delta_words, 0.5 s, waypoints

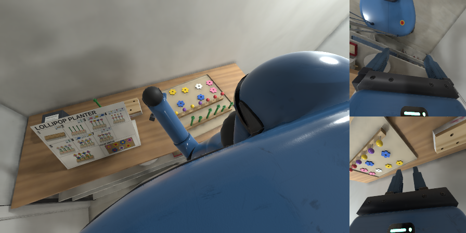R -88 592 442, -2 83 55, -100 0 -3, 30. L -238 750 -103, 0 100 0, -82 0 -58, 94. Base. Camera 824, 0 87 50, 100 0 0

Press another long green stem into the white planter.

R right 185 down 37 near 45 tipnear 1 cw 35 B500500500
